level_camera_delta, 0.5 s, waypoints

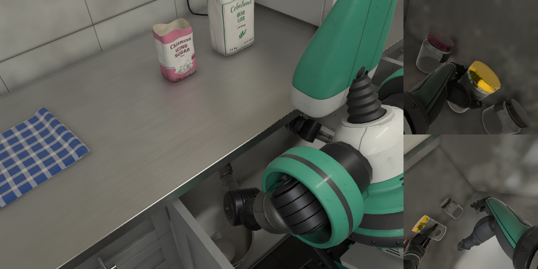R 123 861 1011, -92 26 29, 30 1 95, 96, tips 15 -12 123, 21 104 125, 4 106 125, -13 107 122, -28 103 103. L -143 866 1081, 11 26 96, 99 -1 -12, 71, tips 15 -4 126, 20 -89 126, 3 -90 125, -13 -89 121, -28 -90 109. Camera 944, -7 68 73, 99 10 0

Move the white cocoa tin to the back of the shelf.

R500500500t500500501i500501500m500500500r500500500l500500499 L492514511500498500485t501476500i500513500m500506499r500505500l500500500
